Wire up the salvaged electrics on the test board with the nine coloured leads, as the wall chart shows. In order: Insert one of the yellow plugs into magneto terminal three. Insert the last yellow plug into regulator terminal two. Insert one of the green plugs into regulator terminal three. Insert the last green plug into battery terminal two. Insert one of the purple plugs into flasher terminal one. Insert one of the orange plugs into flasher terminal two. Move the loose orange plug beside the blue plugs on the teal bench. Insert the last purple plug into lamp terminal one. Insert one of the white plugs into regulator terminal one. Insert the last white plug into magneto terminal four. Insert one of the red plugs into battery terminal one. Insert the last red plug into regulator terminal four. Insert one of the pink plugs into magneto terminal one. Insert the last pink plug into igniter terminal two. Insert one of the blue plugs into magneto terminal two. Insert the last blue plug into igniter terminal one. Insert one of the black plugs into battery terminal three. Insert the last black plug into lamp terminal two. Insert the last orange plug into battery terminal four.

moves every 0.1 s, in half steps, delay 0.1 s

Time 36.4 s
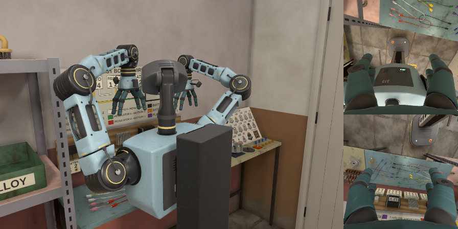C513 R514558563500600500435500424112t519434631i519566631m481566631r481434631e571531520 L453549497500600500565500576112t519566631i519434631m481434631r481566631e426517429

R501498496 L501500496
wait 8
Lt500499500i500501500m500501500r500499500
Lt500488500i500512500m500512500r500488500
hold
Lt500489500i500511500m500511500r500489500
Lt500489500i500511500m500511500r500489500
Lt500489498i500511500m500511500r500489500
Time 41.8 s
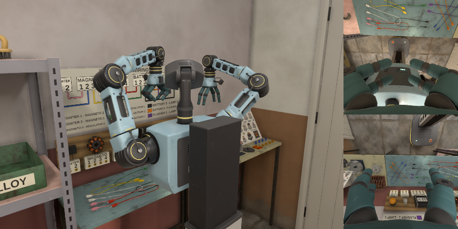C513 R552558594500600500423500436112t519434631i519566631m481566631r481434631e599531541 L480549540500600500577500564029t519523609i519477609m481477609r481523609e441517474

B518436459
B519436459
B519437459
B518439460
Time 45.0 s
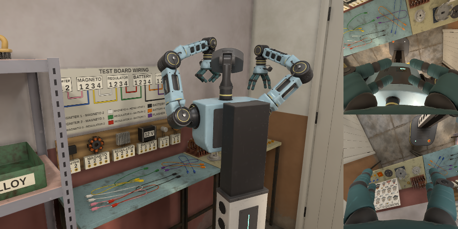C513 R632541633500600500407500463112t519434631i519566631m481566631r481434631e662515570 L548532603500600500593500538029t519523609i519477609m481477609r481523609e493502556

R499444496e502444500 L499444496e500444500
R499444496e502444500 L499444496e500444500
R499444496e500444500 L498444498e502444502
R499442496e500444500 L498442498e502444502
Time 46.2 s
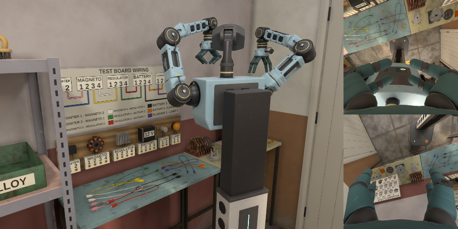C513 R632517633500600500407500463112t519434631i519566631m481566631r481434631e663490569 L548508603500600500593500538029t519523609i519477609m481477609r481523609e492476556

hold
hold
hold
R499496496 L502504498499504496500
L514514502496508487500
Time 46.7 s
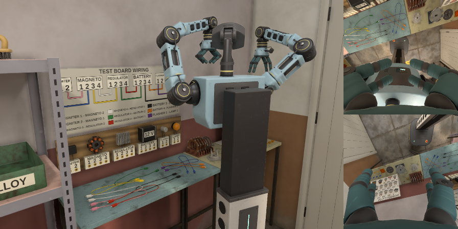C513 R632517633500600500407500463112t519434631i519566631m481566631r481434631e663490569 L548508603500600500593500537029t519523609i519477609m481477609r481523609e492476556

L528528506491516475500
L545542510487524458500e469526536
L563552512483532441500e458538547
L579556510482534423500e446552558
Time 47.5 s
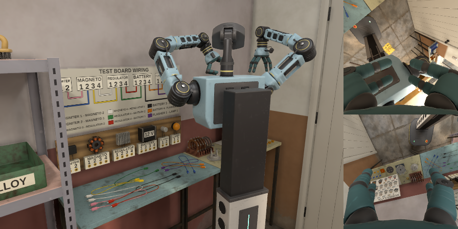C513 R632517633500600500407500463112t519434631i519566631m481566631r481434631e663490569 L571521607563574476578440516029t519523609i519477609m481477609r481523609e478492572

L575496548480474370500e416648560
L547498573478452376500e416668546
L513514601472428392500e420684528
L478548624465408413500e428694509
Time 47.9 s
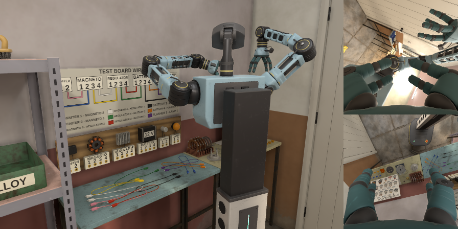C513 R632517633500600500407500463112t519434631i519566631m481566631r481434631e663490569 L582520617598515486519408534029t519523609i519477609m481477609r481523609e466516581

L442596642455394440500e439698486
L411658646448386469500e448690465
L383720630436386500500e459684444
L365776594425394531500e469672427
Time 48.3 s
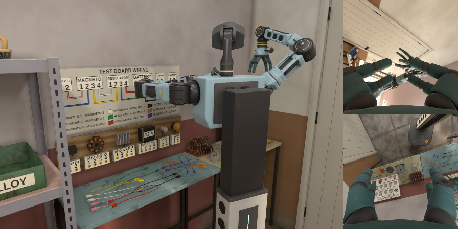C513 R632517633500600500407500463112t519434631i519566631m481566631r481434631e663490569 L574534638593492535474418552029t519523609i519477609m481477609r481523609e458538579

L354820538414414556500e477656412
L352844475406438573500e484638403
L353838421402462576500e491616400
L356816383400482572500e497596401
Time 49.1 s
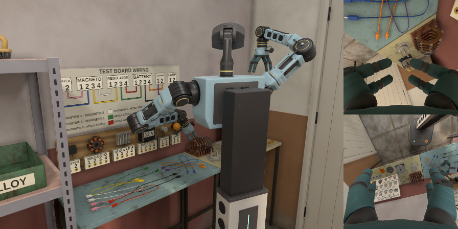C513 R632517633500600500407500463112t519434631i519566631m481566631r481434631e663490569 L526631624541585533478474594029t519523609i519477609m481477609r481523609e453579548

L423612389441510517500e506526456
L448572419459508509500e506518470
L470540450
L485518476488502502500
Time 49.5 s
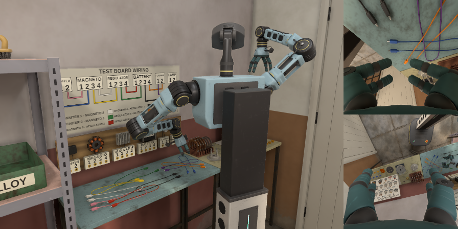C513 R632517633500600500407500463112t519434631i519566631m481566631r481434631e663490569 L516646609536593508484498599029t519523609i519477609m481477609r481523609e454583542

hold
hold
hold
Lm500501501r500499501
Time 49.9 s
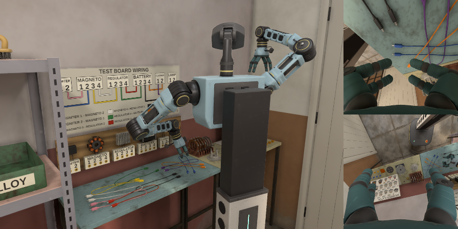C513 R632517633500600500407500463112t519434631i519566631m481566631r481434631e663490569 L515647608535593505484500599029t519523609i519477609m481477609r481523609e454583542

Lm500506504r500494504
hold
Lm500506504r500494504
Lm500506503r500494503
Lm500507503r500493503
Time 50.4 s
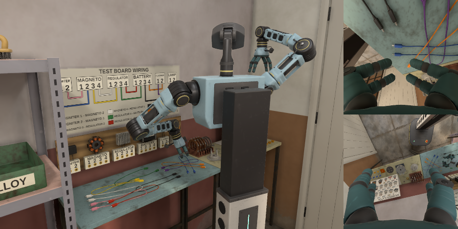C513 R632517633500600500407500463112t519434631i519566631m481566631r481434631e663490569 L515647608535594505484500599029t519523609i519477609m481483613r481517613e454583542

Lm500507503r500493503
Lm500507503r500493503
Lm500506503r500494503
Lm500503503r500497503
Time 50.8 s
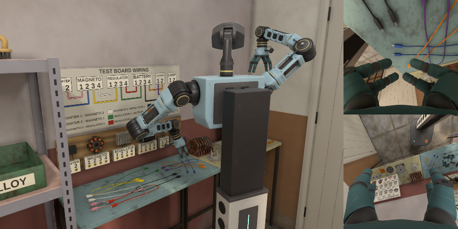C513 R632517633500600500407500463112t519434631i519566631m481566631r481434631e663490569 L515647608535594505484500599029t519523609i519477609m481490617r481510617e454583542

Lm500500504r500500504
Lm500498505r500503505
Lm500497505r500504505
Lm500496505r500504505
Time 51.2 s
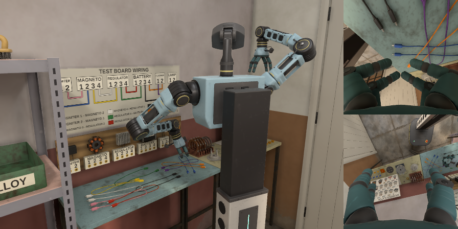C513 R632517633500600500407500463112t519434631i519566631m481566631r481434631e663490569 L515647608535594505484500599029t519523609i519477609m481491622r481509622e454583542

Lm500495504r500505504
Lm500497504r500502504
Lm500497504r500502504
Lm500497504r500502504
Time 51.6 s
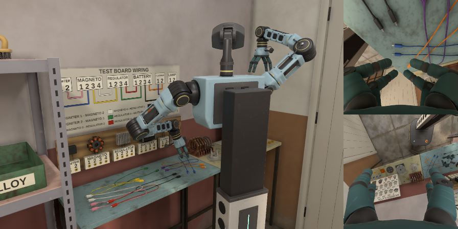C513 R632517633500600500407500463112t519434631i519566631m481566631r481434631e663490569 L515647608535594505484500599029t519523609i519477609m481486627r481514627e454583542

Lm500496504r500504504
hold
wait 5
L487496492
L472492484
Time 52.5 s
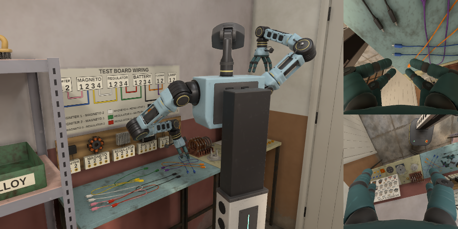C513 R632517633500600500407500463112t519434631i519566631m481566631r481434631e663490569 L515647608535594505484500599029t519523609i519477609m481482631r481518631e454583542

L443484473500498502500
L418478461499496504500
L393472450499492506500
L378470442499490508500
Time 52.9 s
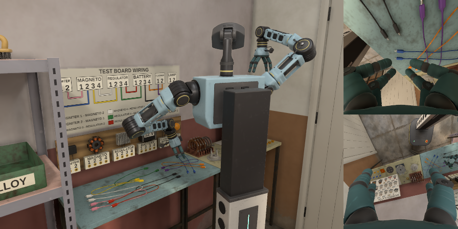C513 R632517633500600500407500463112t519434631i519566631m481566631r481434631e663490569 L504644603533594506482500598029t519523609i519477609m481482631r481518631e448577535

L369474439499490510500
L365480436499488510500
L365490438496488512500
L365500436496486512500
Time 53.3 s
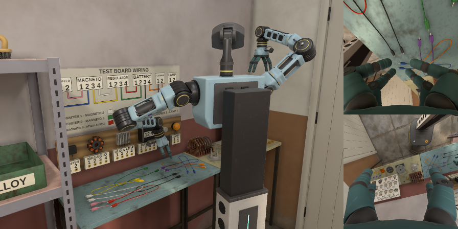C513 R632517633500600500407500463112t519434631i519566631m481566631r481434631e663490569 L486641594529595508477499597029t519523609i519477609m481482631r481518631e442567525

L365512438496486512500
L367524437496488512500
L373540439497488510500
L380554444497490510500
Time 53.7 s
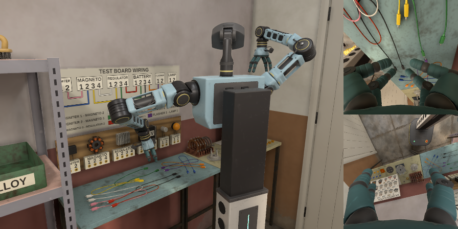C513 R632517633500600500407500463112t519434631i519566631m481566631r481434631e663490569 L464643585523597508470500595029t519523609i519477609m481482631r481518631e439555515

L405568456
L433574469499494506500
L464568481
L483552490
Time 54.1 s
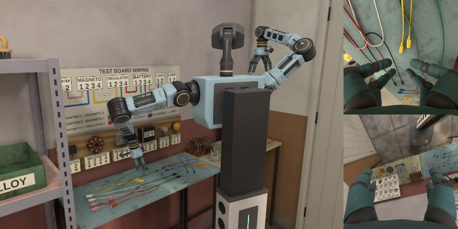C513 R632517633500600500407500463112t519434631i519566631m481566631r481434631e663490569 L449655578519598507465500594029t519523609i519477609m481482631r481518631e440555513

L497532496500500502500
hold
L502506498
hold
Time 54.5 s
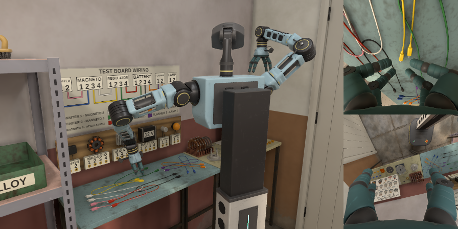C513 R632517633500600500407500463112t519434631i519566631m481566631r481434631e663490569 L448659578519598507465500594029t519523609i519477609m481482631r481518631e440557514

hold
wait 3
L504498501
hold
hold
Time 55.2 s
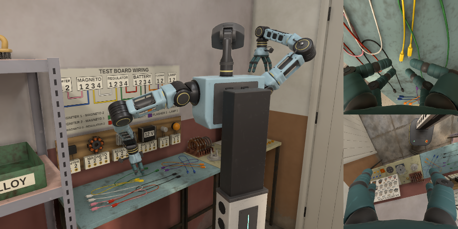C513 R632517633500600500407500463112t519434631i519566631m481566631r481434631e663490569 L448659578519598507465500594029t519523609i519477609m481482631r481518631e440557514

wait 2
L498502498
L495506493500498500500
L489512489500494500500
L484518484500490500500
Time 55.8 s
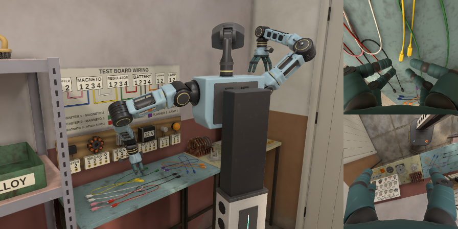C513 R632517633500600500407500463112t519434631i519566631m481566631r481434631e663490569 L448659578519598507465500594029t519523609i519477609m481482631r481518631e440558514

L480526481500488500500
L480532481500488500500
L484534484
L489532489
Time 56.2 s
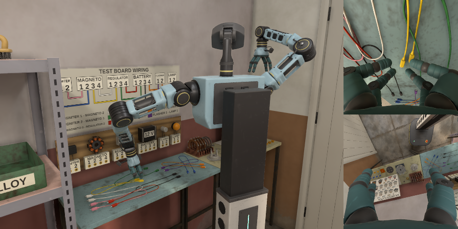C513 R632517633500600500407500463112t519434631i519566631m481566631r481434631e663490569 L445664575518598508459500591029t519523609i519477609m481482631r481518631e441559514

L493524493
L497518496
L498510502
L497504510
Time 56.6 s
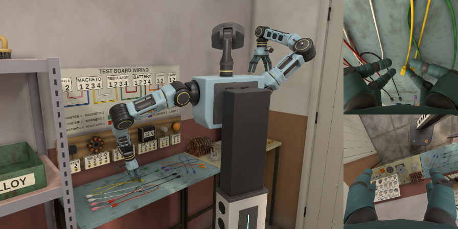C513 R632517633500600500407500463112t519434631i519566631m481566631r481434631e663490569 L444668574518598508458500591029t519523609i519477609m481482631r481518631e441561515

L496500518
L497500524
L504500517500498500500
L511502507
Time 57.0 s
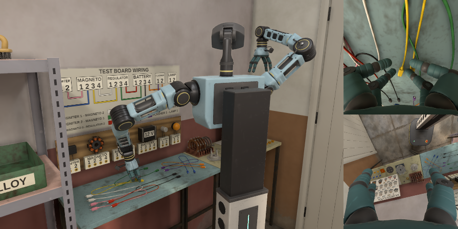C513 R632517633500600500407500463112t519434631i519566631m481566631r481434631e663490569 L443668577518598509458500591029t519523609i519477609m481482631r481518631e442563516

L514504500
L513504496
L509504493
L505502495
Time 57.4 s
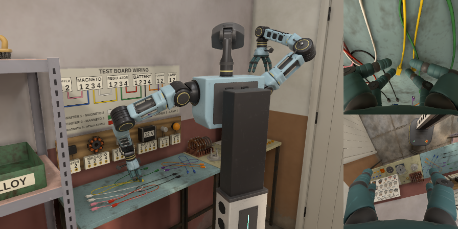C513 R632517633500600500407500463112t519434631i519566631m481566631r481434631e663490569 L445669577518598509458500591029t519523609i519477609m481482631r481518631e442564516

hold
hold
hold
L499498496500502502500
L497498494
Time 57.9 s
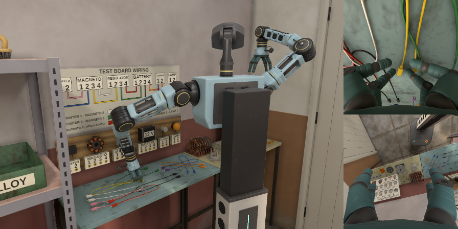C513 R632517633500600500407500463112t519434631i519566631m481566631r481434631e663490569 L445669577518598508458500591029t519523609i519477609m481482631r481518631e442564516

L495498493
L495500493500500500500
hold
L499500496
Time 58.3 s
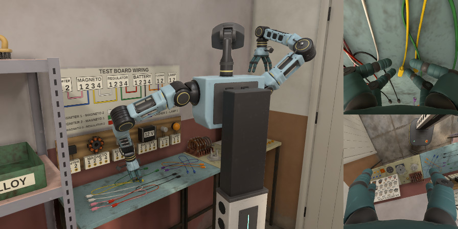C513 R632517633500600500407500463112t519434631i519566631m481566631r481434631e663490569 L444669576518598508458500591029t519523609i519477609m481482631r481518631e442563516

hold
hold
hold
Lm500510500r500490500
hold
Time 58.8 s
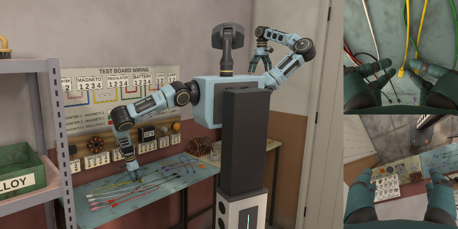C513 R632517633500600500407500463112t519434631i519566631m481566631r481434631e663490569 L444669576518598508458500591029t519523609i519477609m481482631r481518631e442563516

hold
Lm500506499r500494499
Lm500510498r500491498
Lm500513496r500488496
Lm500516494r500485494
Lm500518492r500482492
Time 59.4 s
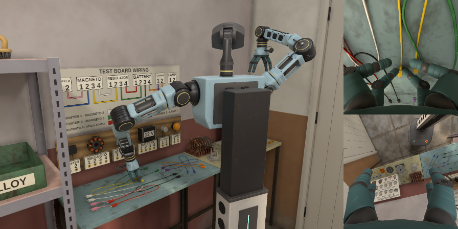C513 R632517633500600500407500463112t519434631i519566631m481566631r481434631e663490569 L444669576518598508458500591029t519523609i519477609m481489633r481511633e442563516

Lm500518492
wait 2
L500486498
L500470498500498500500
L499440494500486500500
L500418488500470498500
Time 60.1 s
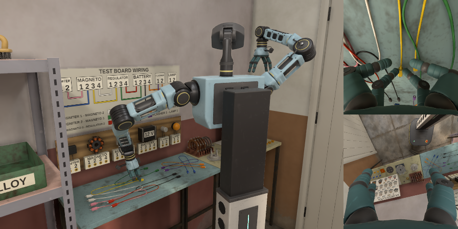C513 R632517633500600500407500463112t519434631i519566631m481566631r481434631e663490569 L444667576518598508458500591029t519523609i519477609m481489633r481511633e441562515

L497402479502452498500
L495398473502438496500
L494400471502430496500
L492408467502424496500
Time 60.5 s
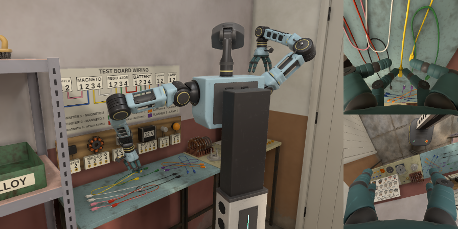C513 R632517633500600500407500463112t519434631i519566631m481566631r481434631e663490569 L443652573515598514436499577029t519523609i519477609m481489633r481511633e439549510

L486420464502422496500
L479432459502420496500
L474446454502420496500e519418474
L466458451504420497500
